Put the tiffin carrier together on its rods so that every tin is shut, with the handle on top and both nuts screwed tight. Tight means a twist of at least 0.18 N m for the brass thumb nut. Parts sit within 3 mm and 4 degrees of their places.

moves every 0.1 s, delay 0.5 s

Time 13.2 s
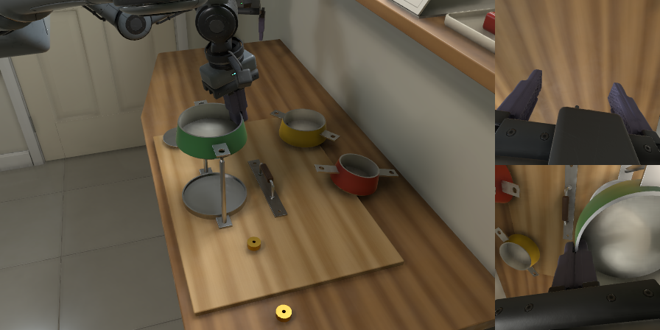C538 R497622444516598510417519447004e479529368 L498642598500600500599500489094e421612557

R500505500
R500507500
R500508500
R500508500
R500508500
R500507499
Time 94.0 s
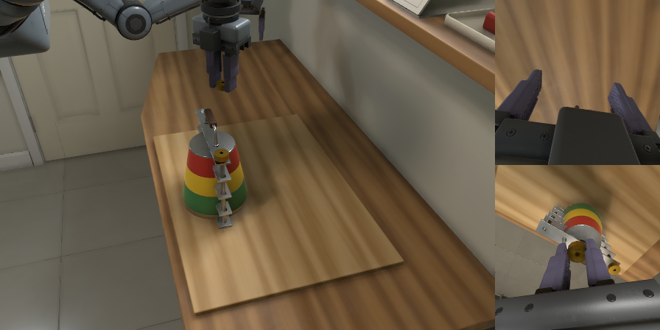C538 R488605448500600499589500455024e479514379 L498642598500600500599500489094e421611557

R497509502500493500500
hold
hold
R500500500
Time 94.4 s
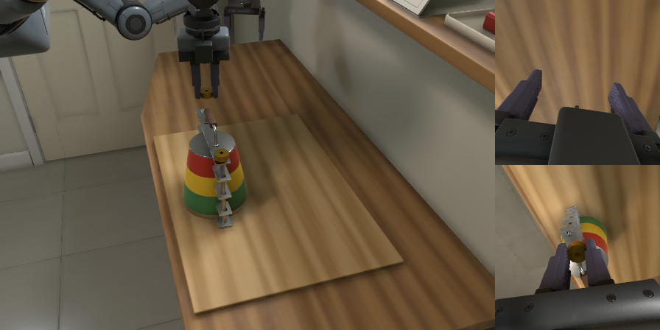C538 R479616455500600499599500515024e484517389 L498642598500600500599500489094e421612557

hold
R500501500501500501500
R501502499
R500503499501500500500
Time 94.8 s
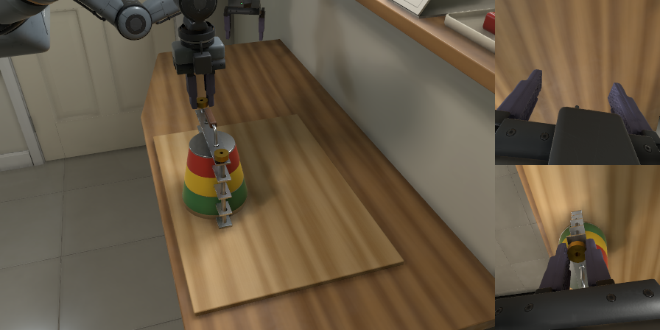C538 R477621456500600499596500529024e486520391 L498642598500600500599500489094e421612557

R500504500
R500505500
R500504500
R500502500
hold
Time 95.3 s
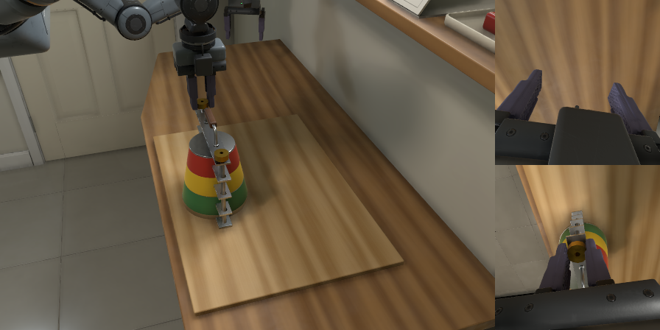C538 R477621456500600500596500529024e486520390 L498642598500600500599500489094e421612557

hold
R500501500500524500500
R500501500500548500500
R500501500500556500500e501504499
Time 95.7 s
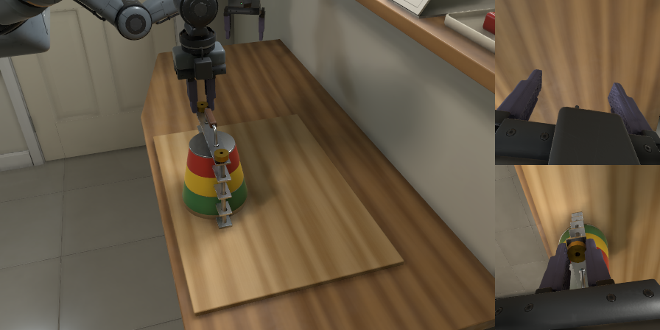C538 R477623456500600500596500529024e486522390 L498642598500600500599500489094e421612557

R500501500500557500500
R500501500500558500500
R500501500500558500500e501505499
R500501500500557500500
R500501500500557500500
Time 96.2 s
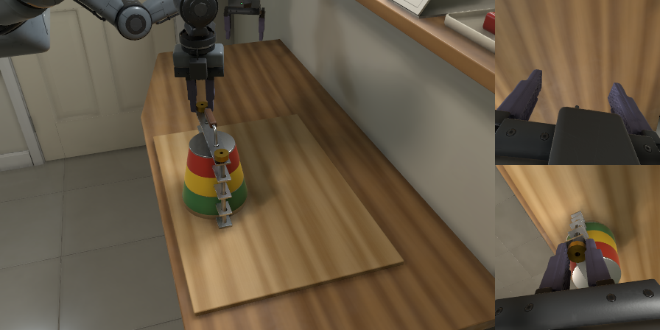C538 R477623456500600500600500493024e487523390 L498642598500600500599500489094e421612557

R500501500500557500500e501503501
R500501500500557500500
R500501500500557500500
R500501500500558500500e501504500
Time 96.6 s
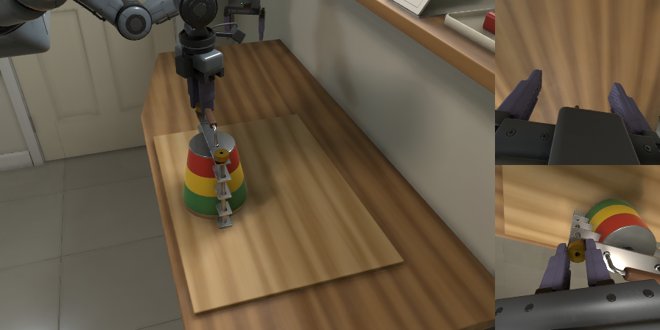C538 R477623456500600500559500419024e487525389 L498642598500600500599500489094e421612557

R500501500500557500500e499493503
R501501500500557500500e499492503
R501501500500557500500
R501501500500557500500
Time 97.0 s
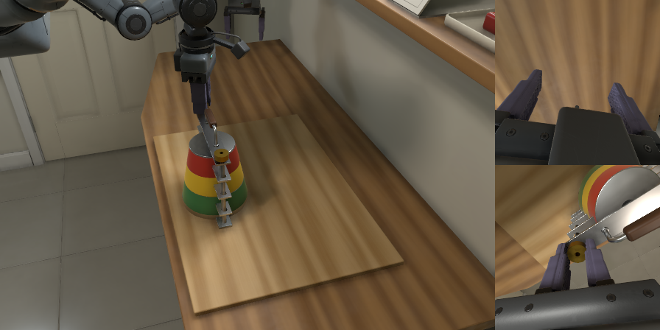C538 R477623456500600500476500403024e488527389 L498642598500600500599500489094e421612557

R501501500500557500500e501505498
R501501500500557500500
R500501500500557500500e501505498
R500501500500553500514
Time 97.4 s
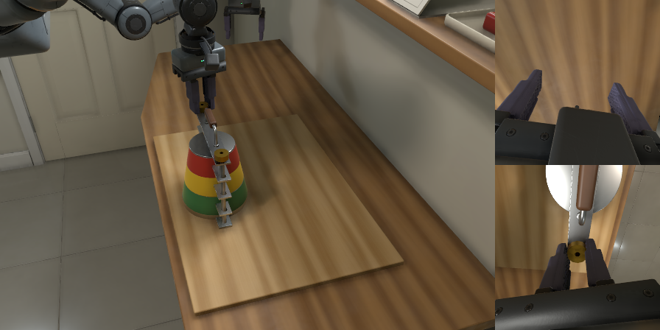C538 R477623456500600500410500456024e488526390 L498642598500600500599500489094e421611557

R501501500500533500508
hold
hold
R500501500500500500500
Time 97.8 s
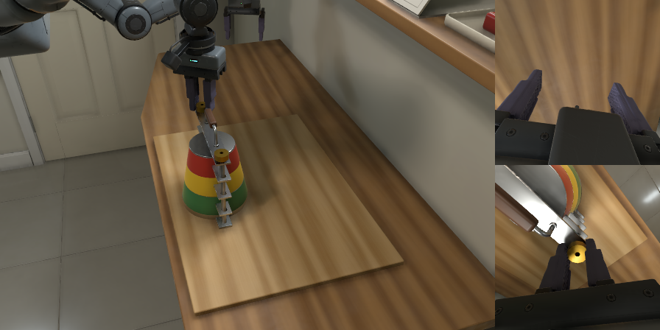C538 R477623456500600500409500541024e488528389 L498642598500600500599500489094e421612557

hold
hold
hold
R500500500500476500500e499495501
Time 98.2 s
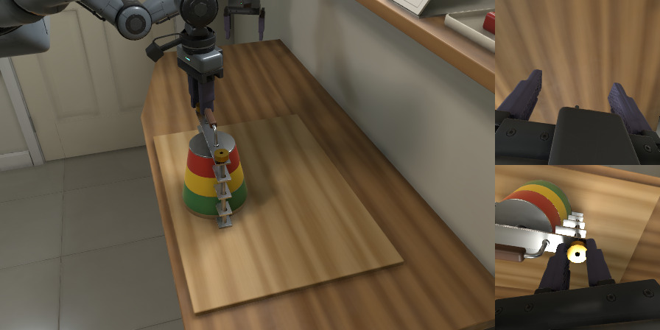C538 R477623456500600500440500580032e488530389 L498642598500600500599500489094e421612557

R500500500500453500500
R500499500500446500500
R500500500500445500500e499494501
R500500500500445500500
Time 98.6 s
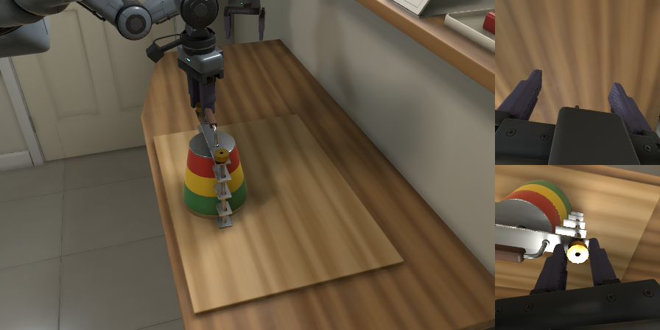C538 R477624456500600500441500580032e488530389 L498642598500600500599500489094e421612557

R500500500500445500500
R500500500500445500500e499495501
R500500500500445500500
R500500500500444500500e499494501
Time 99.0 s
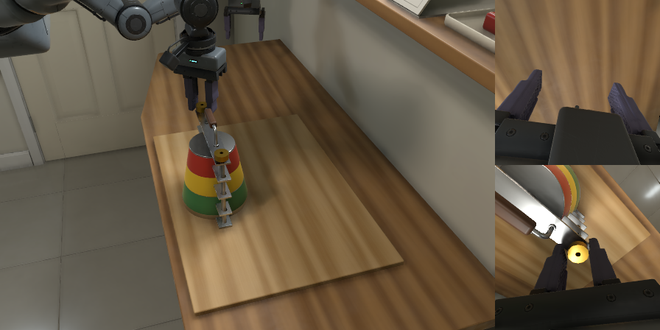C538 R477623456500600500404500526032e488528389 L498642598500600500599500489094e421612557

R500500500500445500500
R500500500500445500500
R500500500500445500500e498493502
R500500500500445500500
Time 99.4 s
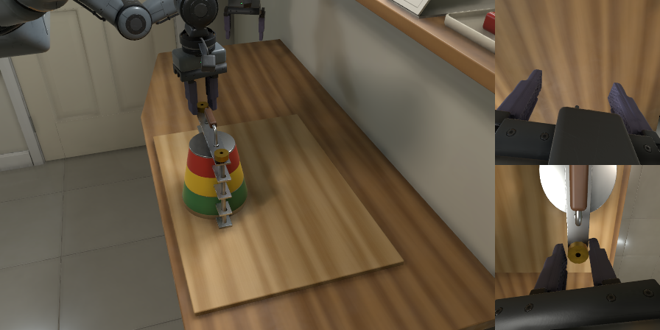C538 R477623456500600500416500445032e488526390 L498642598500600500599500489094e421612557

R500499500501445500500
R500500500501445500500e498495500
R500500500500445500500
R500500500500445500500
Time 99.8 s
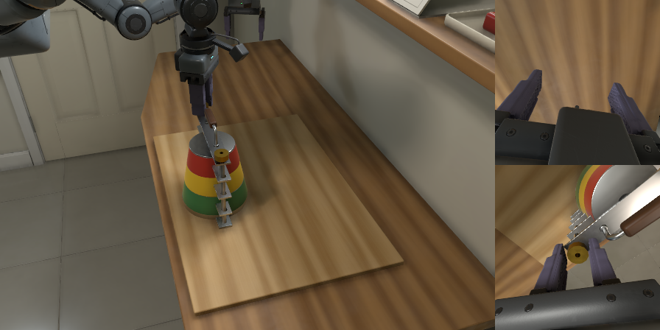C538 R477624456500600500486500401032e487524390 L498642598500600500599500489094e421612557

R500500500500445500500e498495502
R500500500500445500500
R500500500500445500500
R500500500500445500500e499494503
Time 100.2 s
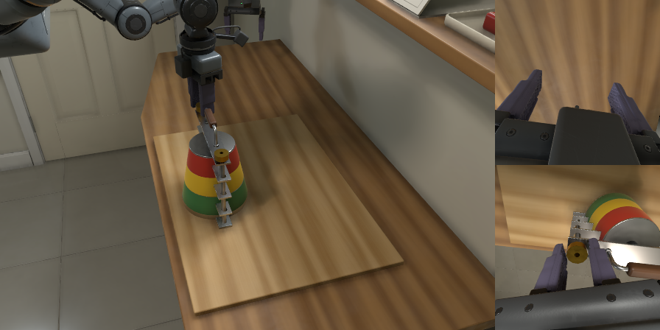C538 R477623456500600500565500424032e486522391 L498642598500600500599500489094e421612557

R500500500500445500500
R500500500500445500500e498493503
R500500500500445500500
R500499500500445500500
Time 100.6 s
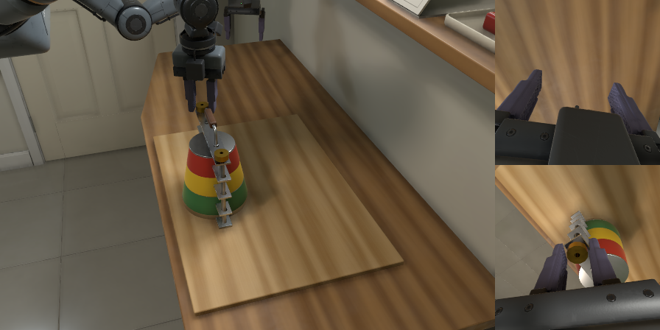C538 R477623456500600500600500498032e486519392 L498642598500600500599500489094e421612557

R500500500500448500468e498493503
R500500500500468500500
R500500500500489500500
hold
